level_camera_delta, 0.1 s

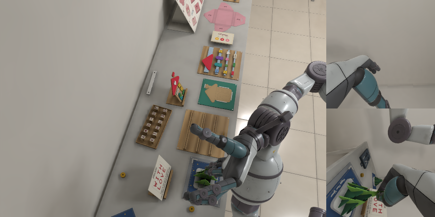R 176 1184 457, -76 64 5, -28 -25 -93, 0, tips 22 49 152, 25 65 155, 9 56 78. L 61 578 242, -92 -39 -6, 7 -30 95, 119, tips 21 14 152, 30 -130 154, 6 -130 154. Base. Camera 1314, -1 83 55, 100 2 0

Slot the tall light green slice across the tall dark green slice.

R500506500t502512496i502488496m500500500 L500500500t500500500i500500500m500500500 B500500500
